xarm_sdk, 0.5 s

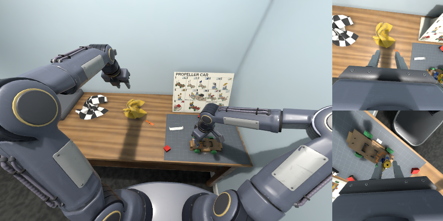R 383 -162 122, 0 0 -100, -64 77 0, 30. L 569 254 331, 41 0 -91, 0 -100 0, 43. Base. Camera 51 4 728, 66 3 -75, 5 -100 0
right.set_servo_cartesian([382.9, -162.3, 121.9, 180.0, -0.3, -140.0])
right.set_gripper_position(230)
left.set_servo_cartesian([568.6, 253.6, 331.0, 179.9, -24.0, 0.1])
left.set_gripper_position(336)
base.move(0.0, 0.0, 0.0)

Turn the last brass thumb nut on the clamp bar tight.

right.set_servo_cartesian([382.8, -162.6, 122.4, 180.0, 0.0, -200.3])
right.set_gripper_position(106)
